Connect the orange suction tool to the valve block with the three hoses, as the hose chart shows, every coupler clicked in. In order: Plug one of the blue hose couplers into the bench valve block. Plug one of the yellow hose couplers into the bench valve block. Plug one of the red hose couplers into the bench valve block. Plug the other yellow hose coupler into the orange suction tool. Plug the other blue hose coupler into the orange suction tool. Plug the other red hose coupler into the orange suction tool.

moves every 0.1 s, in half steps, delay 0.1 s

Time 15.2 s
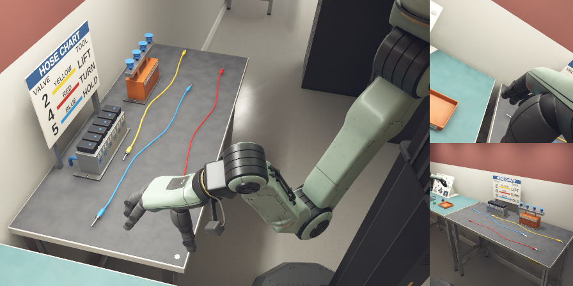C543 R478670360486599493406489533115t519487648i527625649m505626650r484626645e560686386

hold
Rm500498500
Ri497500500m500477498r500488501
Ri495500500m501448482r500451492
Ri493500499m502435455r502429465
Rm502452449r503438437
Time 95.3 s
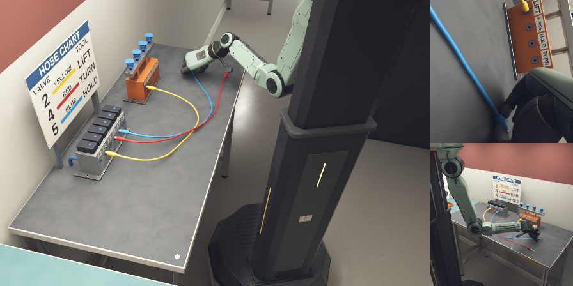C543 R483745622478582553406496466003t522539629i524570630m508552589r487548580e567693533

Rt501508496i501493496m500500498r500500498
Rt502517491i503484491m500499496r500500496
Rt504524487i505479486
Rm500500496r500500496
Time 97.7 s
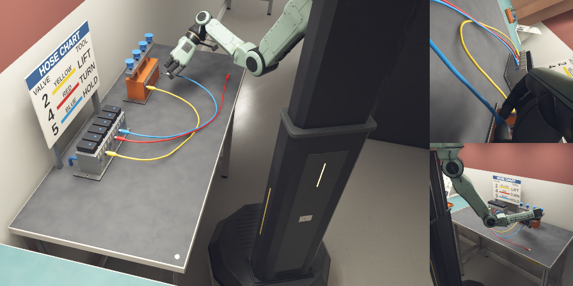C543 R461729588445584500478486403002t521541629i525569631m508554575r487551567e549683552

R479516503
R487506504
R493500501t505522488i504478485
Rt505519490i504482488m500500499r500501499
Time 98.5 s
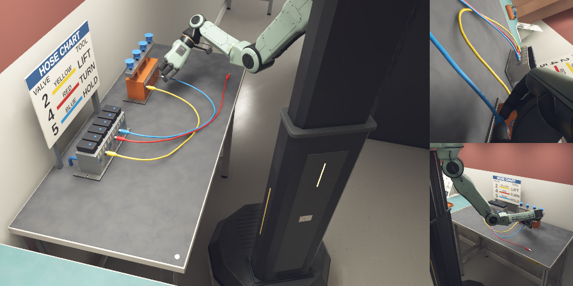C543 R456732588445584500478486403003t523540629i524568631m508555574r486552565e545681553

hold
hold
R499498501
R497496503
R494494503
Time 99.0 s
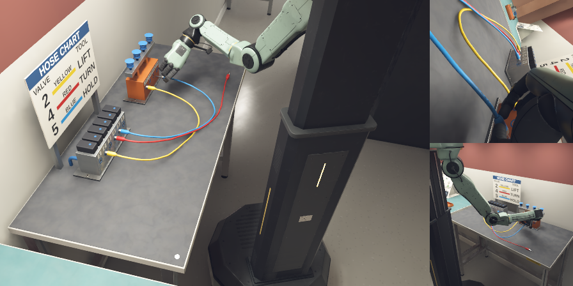C543 R456731588445584500478486403002t524540629i526568630m508554575r486552566e545680554

R493496501
R491498502
R491500502
R491500502500500503500
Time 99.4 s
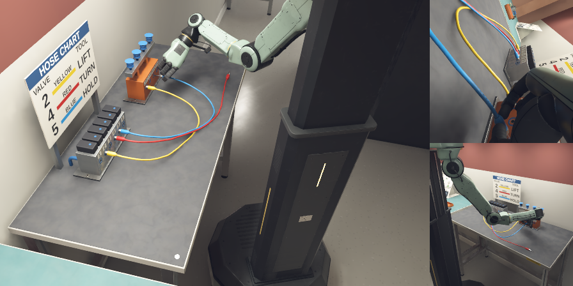C543 R454731589445584500478486403002t524540629i526568630m508554575r486552566e544680554

R491504502501500504500
R494504503503502506500
hold
R500500500500500503500
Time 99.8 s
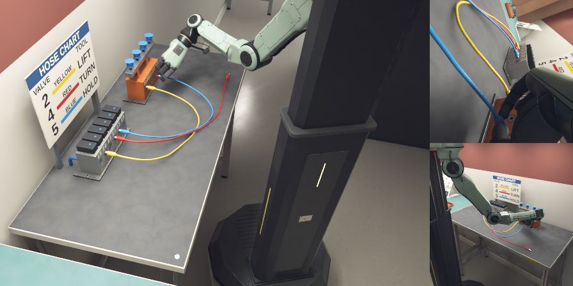C543 R452731589443582501478486403002t524540629i526568630m508554575r486552566e543679555

hold
hold
hold
R499500501
R496500501
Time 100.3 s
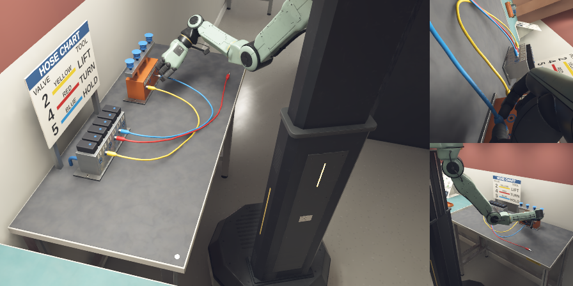C543 R452731589442581501478486403002t524540629i526568630m508554575r486552566e544679555

hold
R499500501
R499500501
R496500501
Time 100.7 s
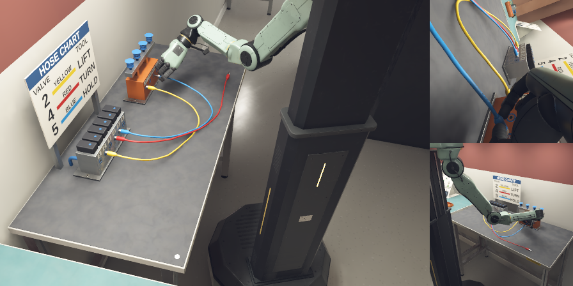C543 R452731590442581501478486403002t524540629i526568630m508554575r486552566e543679555

Rt501512494m500500501r500499501
R496500501t500513493i501489493
R494500503t501516492i502486492
R491500502t501518490i502484490
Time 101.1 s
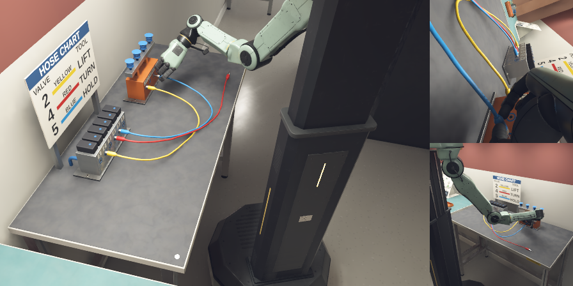C543 R451731590442581501478486403002t524540629i526568630m508554575r486552567e543679555

R490500501t501520489i501482488
R489500500t502523487i498481487
R480500502501500501500t503525486i501478485
R476500506i503478485
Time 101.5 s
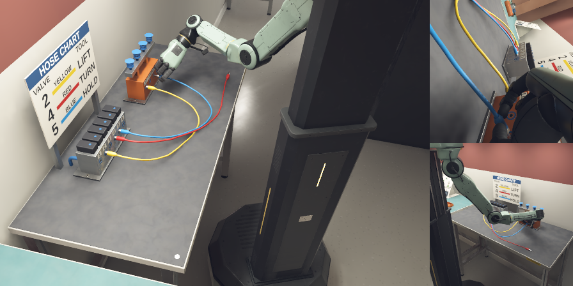C543 R451732590442581501478486404002t523540629i527568630m508554576r486551567e542678556

R477500507
R474500507
R470500509501500501500
R464500511
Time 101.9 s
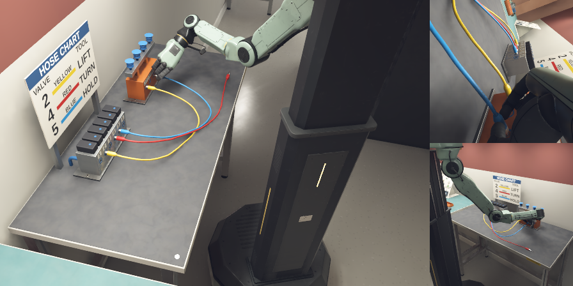C543 R448732590442581501478486403002t527540629i525568630m508554576r486551567e540676557

R461502511
R466502510
R470502509
hold
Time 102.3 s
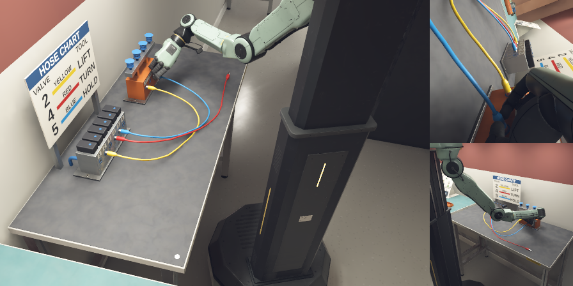C543 R445731591442581500479486403002t529540628i525569630m508554576r486551567e537674559

R480502508
R488502505
R496502504
R501502501
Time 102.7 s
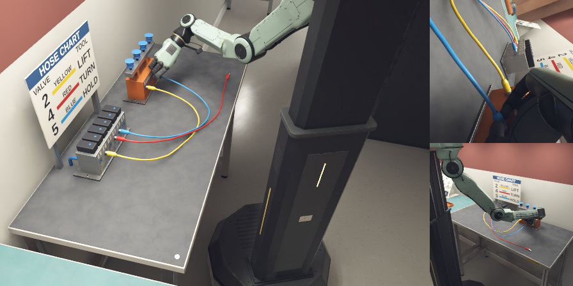C543 R445731591441581501479486403002t529541628i524568630m508554576r486551567e537674559

R501502501
hold
hold
R500502500t498512494i502487493
R500500500t501500500i500499500
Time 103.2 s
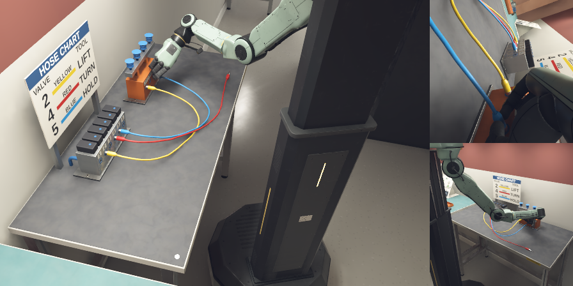C543 R445731591441581501479486403001t528541629i524569631m508554576r486551567e538675558

R500498500t500499500i500501500
R503494500
R511478498t500499500i500501500
R526462495t500499500i500501500
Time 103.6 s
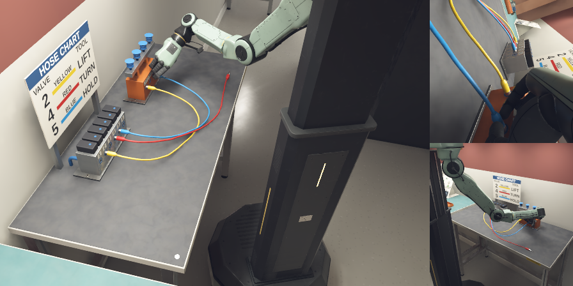C543 R446730591441581501478486403003t529540629i524570631m508554576r486551567e538675558

R549456504500504500500t498495500i499506500m500499504r500499503
R567460511500510500500t496491501i499509499m500499507r500499506
R564476514499526499500t495493500i499509499m500500507r500499507
R553492514499542496500t496497499m500500507r501499507
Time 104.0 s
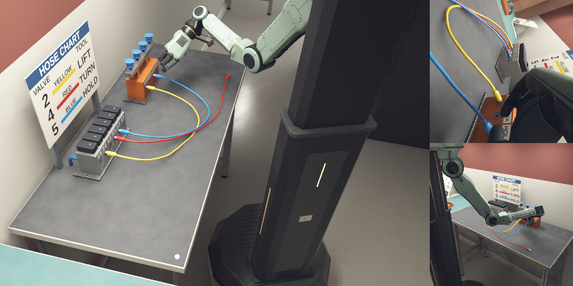C543 R457721593442581506472487405012t526534629i523577631m508553581r486550571e546681554

R556502517499550496500i500502500m499500507r501499506
R566506521499552496500t499501500r501499505
R574508524500552497500t499500500m500500504r500499503
R578510529502550496500
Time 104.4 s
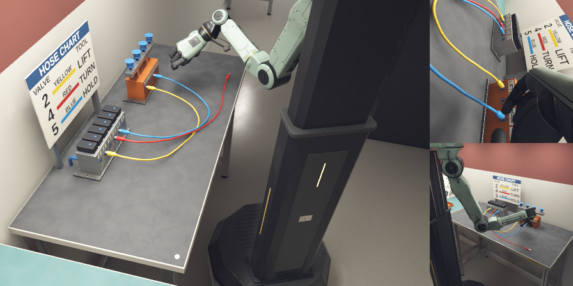C543 R471721598451583525438487422015t523533628i523580631m508553588r487549579e560689541

R577512530500550494500
R575510529500552494500
R575510529502552496500
R574510530502552496500
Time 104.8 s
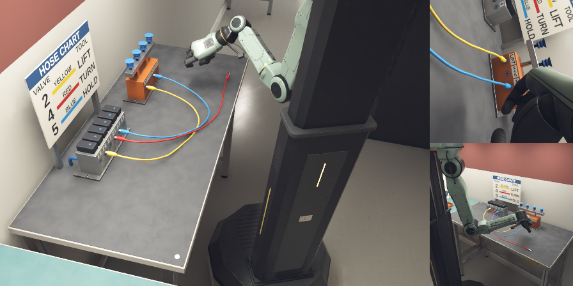C543 R489724605467585541413490452015t522532628i523580631m508553590r487548580e571694528

R574510530500552494500
R571510530502552493500
R561512528502552493500
R551512523502550493500
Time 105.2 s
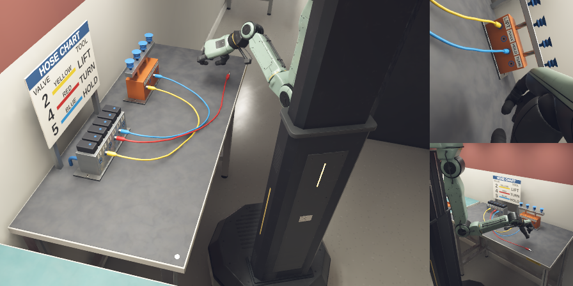C543 R506726612489586550401493490015t522532628i523580631m508553590r487548580e577695516

R547514522503542494500
R549518521502534496500
R553528522500520497500
R554536521
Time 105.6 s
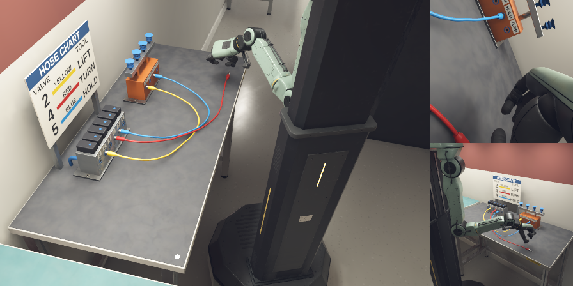C543 R518729617506586551402496519015t522532628i523580631m508553590r487548580e580695510

R542536516
R526528511
R513516505
hold
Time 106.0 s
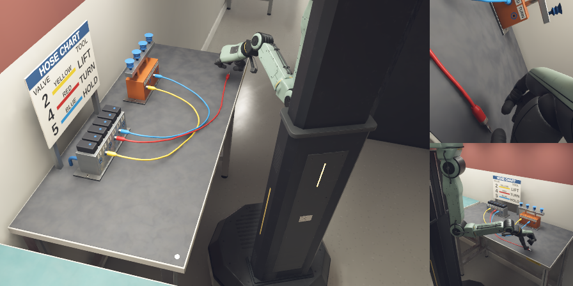C543 R526736620507586551402496520015t522532628i523580631m508553590r487548580e580695508

R500500500
hold
R499502499
R493510490504502499500
R490520480507502499500
R488528475507500499500
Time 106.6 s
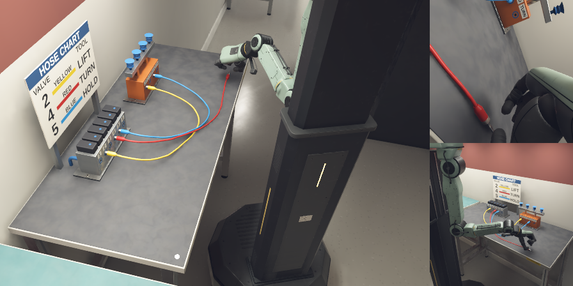C543 R525737619508585552402496521015t522532628i523580631m508553590r487548580e581695507

R490532480507500499500
R493530490
R499524496
R500512500
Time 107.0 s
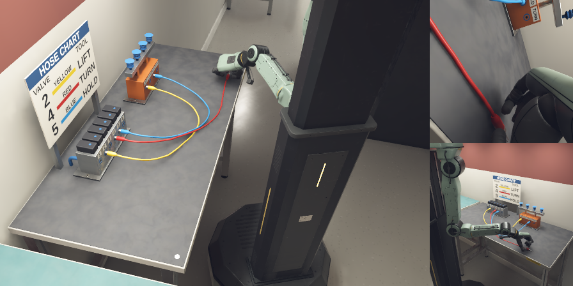C543 R523744615509583556402496521015t522532628i523580631m508553590r487548580e583695503

hold
hold
Rt500503501i500496500
Rt500504501i500495500
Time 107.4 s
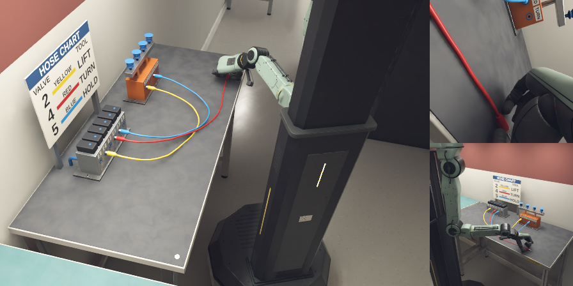C543 R523745615509582556402496521015t522533628i523580630m508553590r487548580e583695502

hold
Rt501503500i501495500
Ri501495500
Rt501502500i501495500
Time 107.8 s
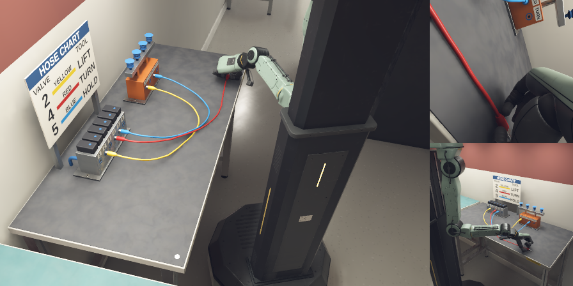C543 R523745615509583556402496521009t522536629i524575630m508553590r487548580e583695502

Rt500502500i500495500
Rt500503500i500495500
Ri500495500
Rt501502498i501497498m500500499
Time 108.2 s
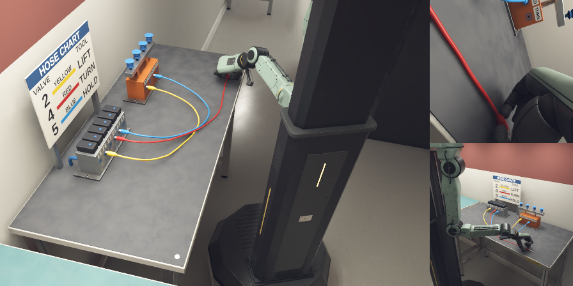C543 R523745615508583556402496521003t522539629i524570630m508553590r487548580e583695502

Rt502512494i503489494m500500497r500500497
Rt503520488i504481487m500499496r500500496
R500492500t503523487i504479486m500500496
R500472497t503524487i503477486m500500496r500500497
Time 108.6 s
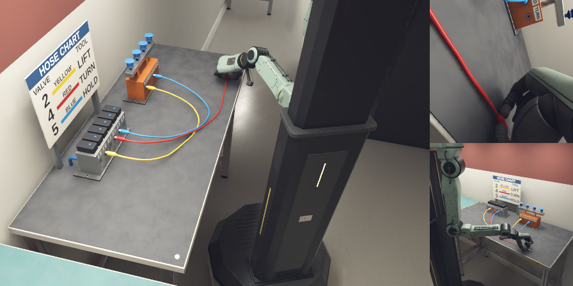C543 R523745616508582556402496521002t523540628i526569630m508553587r487548577e583695503

R496444498t503522488i503479487m500500496r500500497
R487424495t503518491i503482490m500500496r500500497
R476426492500492500500t503516492i503485490m500500496r500501497
R465448489499478501500t503518490i503482488m500500496r500501497
